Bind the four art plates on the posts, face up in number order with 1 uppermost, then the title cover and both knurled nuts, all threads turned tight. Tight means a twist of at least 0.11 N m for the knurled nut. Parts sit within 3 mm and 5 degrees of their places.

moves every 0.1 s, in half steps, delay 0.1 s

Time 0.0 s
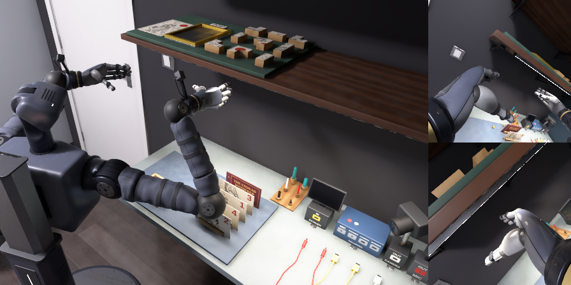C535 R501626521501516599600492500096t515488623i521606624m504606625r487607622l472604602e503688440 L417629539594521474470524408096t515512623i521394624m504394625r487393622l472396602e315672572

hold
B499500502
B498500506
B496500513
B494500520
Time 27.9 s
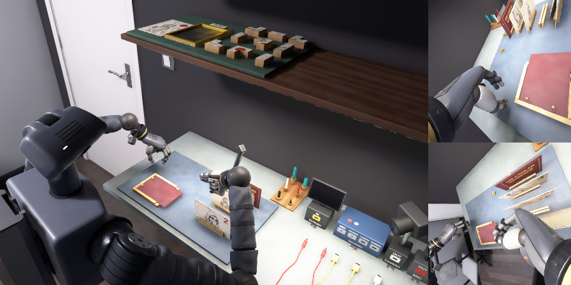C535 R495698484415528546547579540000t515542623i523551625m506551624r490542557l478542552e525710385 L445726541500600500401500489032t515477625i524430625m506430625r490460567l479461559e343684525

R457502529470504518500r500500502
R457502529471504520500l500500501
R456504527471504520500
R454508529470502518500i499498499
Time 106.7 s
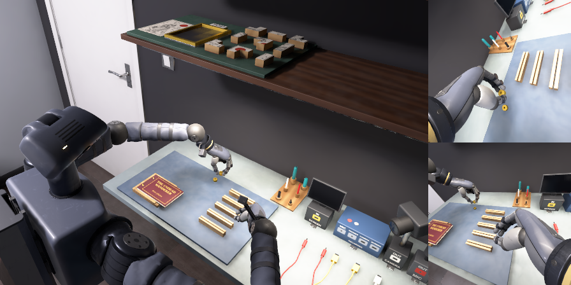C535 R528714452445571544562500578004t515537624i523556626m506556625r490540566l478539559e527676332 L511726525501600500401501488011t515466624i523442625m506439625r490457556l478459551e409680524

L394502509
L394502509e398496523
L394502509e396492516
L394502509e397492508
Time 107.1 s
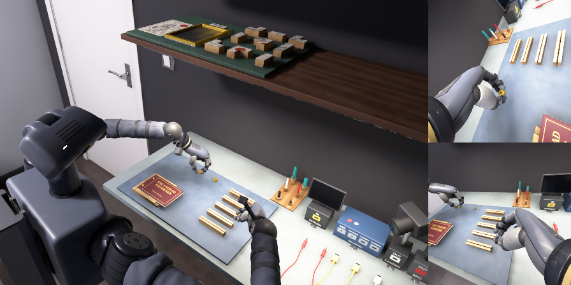C535 R528714452445571544562500578004t515537624i523556626m506556625r490540566l478539559e527676332 L488726526501600501401501488011t515466624i523442625m506439625r490457556l478459551e387680531

L394502509
L396500510
L397500508
L397500508
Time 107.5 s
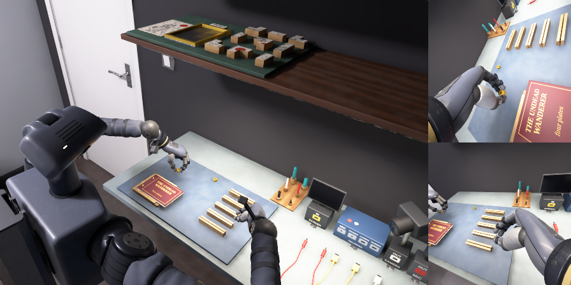C535 R528714452445571544562500578004t515537624i523556626m506556625r490540566l478539559e527676332 L465726528501600500401501488011t515466624i523442625m506439625r490457556l478459551e364678532

L398500510
L410504507
L427508506
L456518503
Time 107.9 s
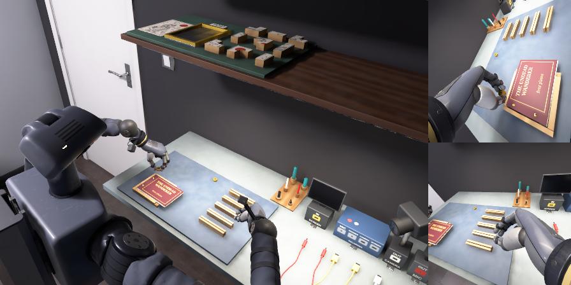C535 R527714452445571544562500578004t515537624i523556626m506556625r490540566l478539559e527676332 L445727530500600500401500488011t515466624i523442625m506439625r490457556l478459551e343676526

L482526502
L496518502
hold
hold
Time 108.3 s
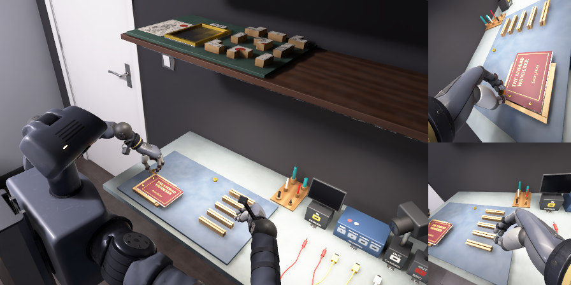C535 R528714452445571544562500578004t515537624i523556626m506556625r490540566l478539559e527676332 L441731530500600500401500488011t515466624i523442625m506439625r490457556l478459551e337675524

hold
hold
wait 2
L500500500t501490497i500504499m500507497
hold
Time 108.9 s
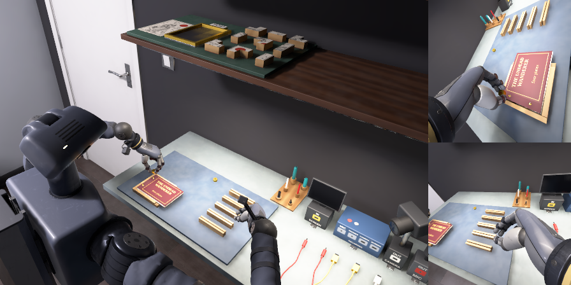C535 R528714452445571544562500578004t515537624i523556626m506556625r490540566l478539559e527676332 L441730530500600500401500488011t515466624i523442625m506439625r490457556l478459551e337675524

hold
L497512494
L494522492
L494524495
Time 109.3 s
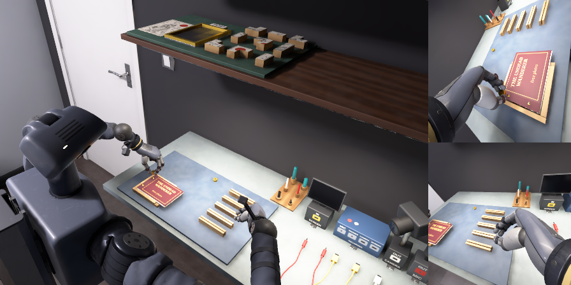C535 R528714452445571544562500578004t515537624i523556626m506556625r490540566l478539559e527676332 L440732530500600500401500488011t515466624i524442625m507439625r490457556l478459551e337675524

L497522497
L500516500
L500510500
L500508500
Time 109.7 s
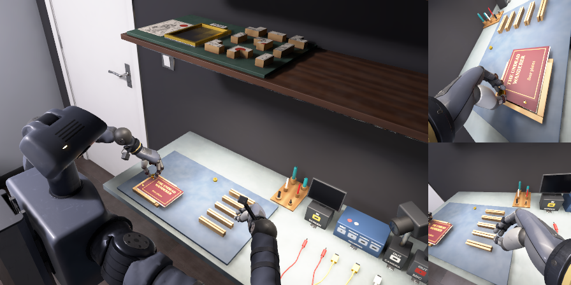C535 R528714452445571544562500578004t515537624i523556626m506556625r490540566l478539559e527676332 L440736529500600500401500488011t515466624i524442625m507439625r490457556l478459551e337677523

L500508500
hold
hold
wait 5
L499500499500530500500
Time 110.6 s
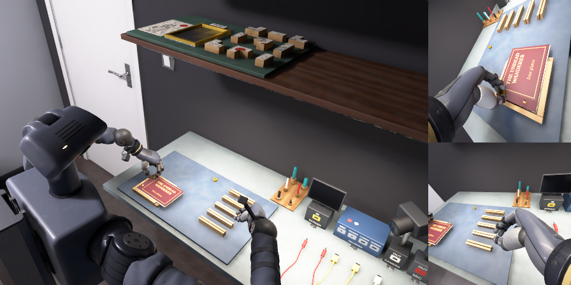C535 R528714452445571544562500578004t515537624i523556626m506556625r490540566l478539559e527676332 L440738529500600500401500488011t515466624i524442625m506439625r490457556l478459551e337677523

L497502500500560500500
L499502501500576500500
L499500501500584500500e539508517
L499500501500592500500
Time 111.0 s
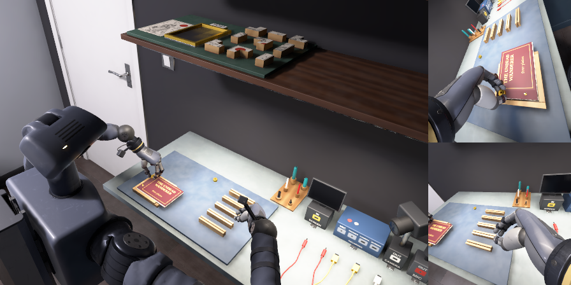C535 R528714452445571544562500578004t515537624i523556626m506556625r490540566l478539559e527676332 L439738529500600500403500524010t516466624i524442625m506439625r490457556l478459551e340678525

L500502500500600500500
L501502501500606500500
L501500501500608500500e593512520
L501500501500608500500
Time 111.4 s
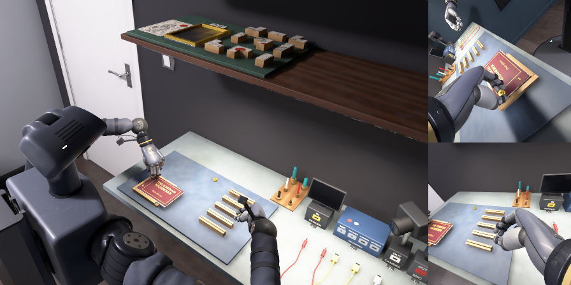C535 R527714452445571544562500578004t515537624i523556626m506556625r490540566l478539559e527676332 L439738530500600500444500583010t516466624i524442625m506440625r490457556l478459551e355682529

L501500501501608501500
L501500501503602500500e589496506
L501500501503590500500
L501500501501568501500t499494498i499502499m500503498e551484501
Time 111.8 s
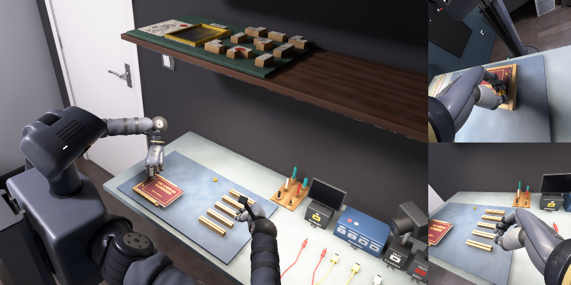C535 R528714452445571544562500578004t515537624i523556626m506556625r490540566l478539559e527676332 L440738530501600499519501598010t517466624i524442625m506440625r490457556l478459551e374682532

R499500499 L500500500501536501500t500499500i500501500m500501500
L500500500501514501500t500501500i500499500m500499500
Lt500502500i500497500m500497500
Lt499503500i500496500m500496500
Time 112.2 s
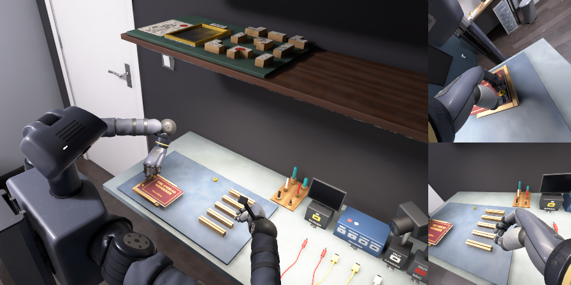C535 R528714452445571544562500578004t515537624i523556626m506556625r490540566l478539559e527676332 L440737530500600499550501587012t517468625i525442625m506439625r490457556l478459551e381680532

Lt499504500i500495500m500496500
Li500495500m500498500r500501501l500500501
Lm500499500r500502504l500501503
Lt499500500r500501503
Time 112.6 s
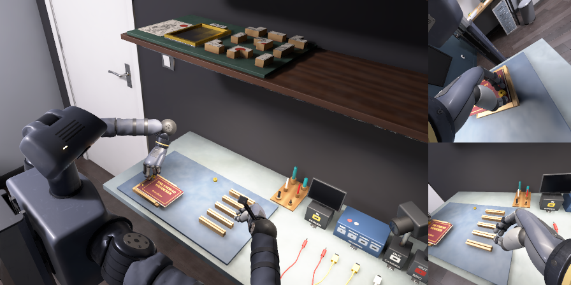C535 R527714452445571544562500578004t515537624i523556626m506556625r490540566l478539559e527676332 L440738530500600500550501586021t516472625i524436625m506435625r490457556l478459551e382680532

L500500500501488499500t499506500i499494500m500494500r500502506l501502506
L500498500501464499500r500501504l500500504
L499498501500438500500r500500504l500500503
L497496500500420500500r500500503l500500502e442502501
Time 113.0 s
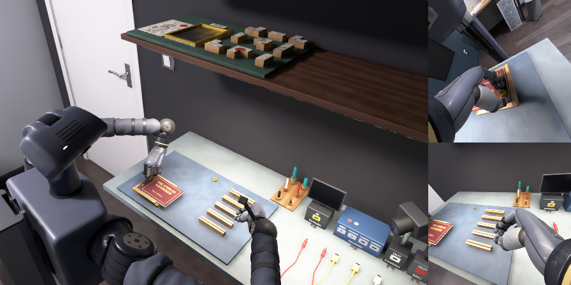C535 R528714452445571544562500578004t515537624i523556626m506556625r490540566l478539559e527676332 L440737530500600500539500592030t515476625i524430625m506431625r490459562l478460557e379681532

L497496500500412500500
L500496500499410499500r500500502e419494493
L500496500499408499500r500500502l501500501
L500496500499408499500
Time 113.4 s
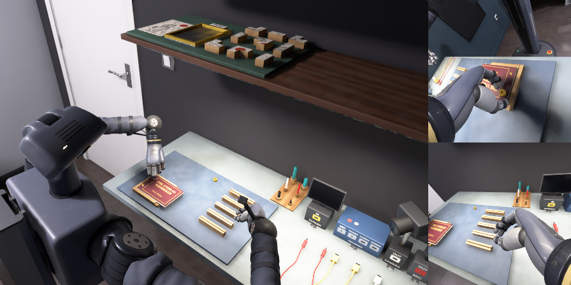C535 R527714452445571544562500578004t515537624i523556626m506556625r490540566l478539559e527676332 L440737530499600500477500597034t515478625i523429625m506429625r490459565l478460559e365681531

L499496499501414499500
L499496499501424499500
L501486499499444499500
L503466500499472499500e480482495
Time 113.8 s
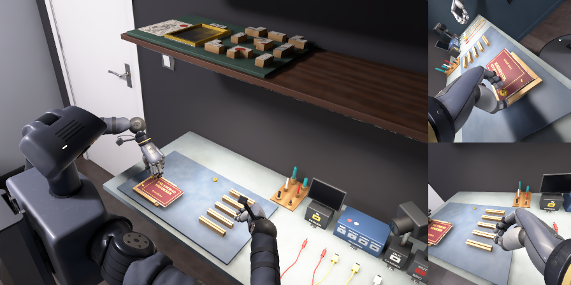C535 R527714452445571544562500578004t515537624i523556626m506556625r490540566l478539559e527676332 L440736530500600501423499564034t515478625i523429625m506429625r490459566l479460559e348679528

L523456502500488500500e510478507
L560462503500484500500e540490515
L589476506500476500500e566502520
L604490506500470500500e577502519
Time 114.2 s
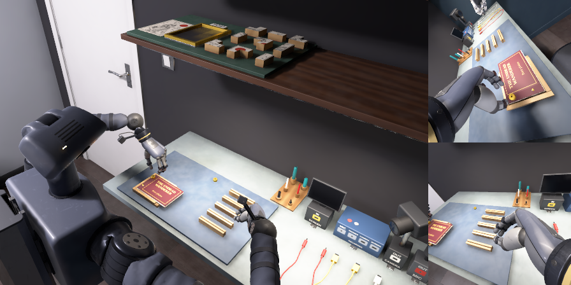C535 R527714452445571544562500578004t515537624i523556626m506556625r490540566l478539559e527676332 L446728531500600500413500550034t515478625i523429625m506429625r490459566l479460559e350676529

L606498506500468500500
L606500506501468499500
L606500506501470499500
L606500506501470499500
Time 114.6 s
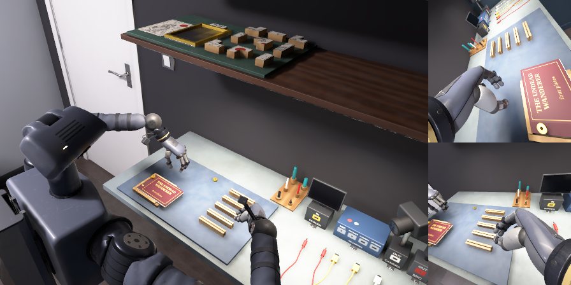C535 R527714452445571544562500578004t515537624i523556626m506556625r490540566l478539559e527676332 L468727532500600499404500528034t515478625i523429625m506429625r490459566l479460559e368676532

L608500507501468499500
L606500508501468501500e597492489
L604504506501470501500e600488483
L598512506501470499500
